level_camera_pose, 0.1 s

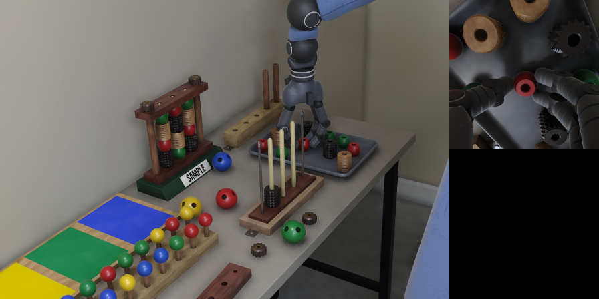R 156 807 1584, -1 100 0, 94 0 33, 25, tips 0 -24 176, 15 23 178, -15 23 178. Base. Camera 840, -3 46 89, 100 7 0
R539702646499600500594500533025t500500500i500500500m500500500 B500500500

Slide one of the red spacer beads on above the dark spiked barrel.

R539701646499600500594500533010t500507498i500495498m500496499
